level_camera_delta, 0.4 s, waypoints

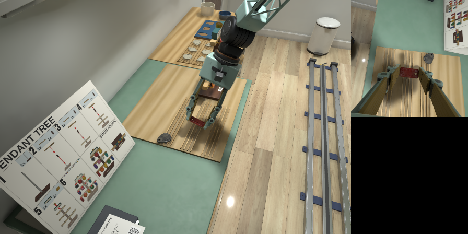R 88 701 750, -33 92 -20, -88 -22 43, 60. Base. Camera 1656, 0 68 73, 100 0 0

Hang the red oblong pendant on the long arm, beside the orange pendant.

R593472607517496548496 B500500500
